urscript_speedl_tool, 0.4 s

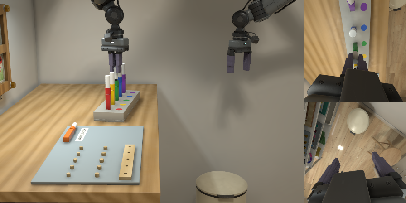R 367 297 1733, 0 100 0, 77 0 64, 94. L -141 277 1597, 0 100 0, 92 -1 -38, 16. Base. Camera 437, 0 25 97, 100 0 0

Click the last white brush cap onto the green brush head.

speedl(in_tool([0.000, 0.000, 0.000, 0.00, 0.00, 0.00]), a=5) # right
rq_move(0) # right
speedl(in_tool([-0.007, 0.012, 0.052, 0.00, 0.00, 0.00]), a=5) # left
rq_move(255) # left
set_base([0.000, 0.000, 0.000])
